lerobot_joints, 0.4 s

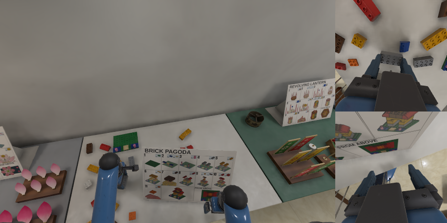R joints 2 -33 136 0 -103 0, 231 -221 79, 0 0 -100, -3 -100 0, 94. L joints 3 -11 118 0 -107 84, 361 230 63, 0 0 -100, 100 -5 0, 56. Torso joints 666. Base. Camera 109 -1 852, 68 0 -73, 0 -100 0
{"right_j1.pos": 2.0, "right_j2.pos": -33.0, "right_j3.pos": 136.2, "right_j4.pos": 0.0, "right_j5.pos": -103.1, "right_j6.pos": -0.3, "right_grip.pos": 100, "left_j1.pos": 3.3, "left_j2.pos": -11.0, "left_j3.pos": 118.2, "left_j4.pos": 0.3, "left_j5.pos": -107.1, "left_j6.pos": 84.0, "left_grip.pos": 60, "t1.pos": 666.1, "forward.pos": 0.0, "left.pos": 0.0, "turn_left.pos": 0.0}

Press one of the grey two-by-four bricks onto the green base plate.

{"right_j1.pos": 2.1, "right_j2.pos": -32.9, "right_j3.pos": 136.1, "right_j4.pos": 0.0, "right_j5.pos": -103.0, "right_j6.pos": -0.4, "right_grip.pos": 100, "left_j1.pos": 8.0, "left_j2.pos": 6.6, "left_j3.pos": 99.7, "left_j4.pos": 0.1, "left_j5.pos": -106.3, "left_j6.pos": 85.4, "left_grip.pos": 49, "t1.pos": 666.1, "forward.pos": 0.0, "left.pos": 0.0, "turn_left.pos": 0.0}
